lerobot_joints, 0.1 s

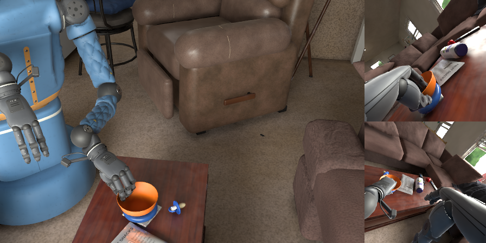R joints 108 26 -83 123 -133 99 -89, 595 -51 265, 0 0 -100, 100 0 0, 96, tips 17 -13 122, 29 106 123, 6 107 125, -18 107 121. L joints 49 12 -45 92 -30 -70 65, 722 129 61, 37 13 -92, -89 -23 -39, 2, tips 17 -36 124, 24 -56 125, 6 -52 125, -13 -53 121. Torso joints 16. Camera 1424 -167 843, -66 49 -57, 59 80 1
{"right_j1.pos": 108.3, "right_j2.pos": 25.9, "right_j3.pos": -82.9, "right_j4.pos": 123.4, "right_j5.pos": -132.6, "right_j6.pos": 99.4, "right_j7.pos": -89.0, "right_grip.pos": 100, "right_thumb_x.pos": 16.8, "right_thumb_y.pos": -12.7, "right_thumb_z.pos": 121.9, "right_index_x.pos": 29.1, "right_index_y.pos": 106.0, "right_index_z.pos": 123.5, "right_middle_x.pos": 5.6, "right_middle_y.pos": 107.0, "right_middle_z.pos": 124.6, "right_ring_x.pos": -18.0, "right_ring_y.pos": 106.8, "right_ring_z.pos": 121.1, "left_j1.pos": 49.1, "left_j2.pos": 11.8, "left_j3.pos": -44.7, "left_j4.pos": 91.5, "left_j5.pos": -30.5, "left_j6.pos": -70.0, "left_j7.pos": 64.8, "left_grip.pos": 2, "left_thumb_x.pos": 16.8, "left_thumb_y.pos": -35.6, "left_thumb_z.pos": 123.7, "left_index_x.pos": 24.3, "left_index_y.pos": -55.8, "left_index_z.pos": 124.9, "left_middle_x.pos": 5.6, "left_middle_y.pos": -52.3, "left_middle_z.pos": 124.5, "left_ring_x.pos": -13.1, "left_ring_y.pos": -53.4, "left_ring_z.pos": 121.3, "t1.pos": 15.8}

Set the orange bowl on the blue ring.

{"right_j1.pos": 108.3, "right_j2.pos": 26.0, "right_j3.pos": -82.9, "right_j4.pos": 123.4, "right_j5.pos": -132.6, "right_j6.pos": 99.5, "right_j7.pos": -88.9, "right_grip.pos": 100, "right_thumb_x.pos": 16.8, "right_thumb_y.pos": -12.7, "right_thumb_z.pos": 121.9, "right_index_x.pos": 29.1, "right_index_y.pos": 105.9, "right_index_z.pos": 123.5, "right_middle_x.pos": 5.6, "right_middle_y.pos": 107.0, "right_middle_z.pos": 124.6, "right_ring_x.pos": -18.0, "right_ring_y.pos": 106.8, "right_ring_z.pos": 121.1, "left_j1.pos": 49.0, "left_j2.pos": 11.8, "left_j3.pos": -44.6, "left_j4.pos": 92.1, "left_j5.pos": -30.4, "left_j6.pos": -70.4, "left_j7.pos": 64.5, "left_grip.pos": 11, "left_thumb_x.pos": 16.8, "left_thumb_y.pos": -29.6, "left_thumb_z.pos": 123.7, "left_index_x.pos": 25.3, "left_index_y.pos": -61.7, "left_index_z.pos": 124.9, "left_middle_x.pos": 5.6, "left_middle_y.pos": -59.3, "left_middle_z.pos": 124.5, "left_ring_x.pos": -14.1, "left_ring_y.pos": -60.4, "left_ring_z.pos": 121.3, "t1.pos": 15.8}
